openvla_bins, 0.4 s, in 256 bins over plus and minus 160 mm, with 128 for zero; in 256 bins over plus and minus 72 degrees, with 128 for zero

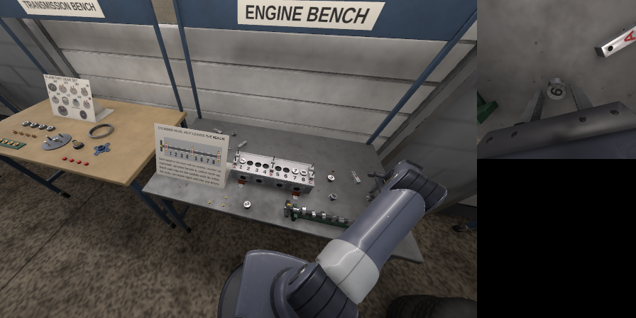R 697 194 822, 0 67 75, 25 -72 65, 51. Base. Head 14 48. Camera 777, 0 -66 -75

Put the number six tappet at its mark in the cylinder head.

128 129 129 128 128 128 117 128 128 128 128 128
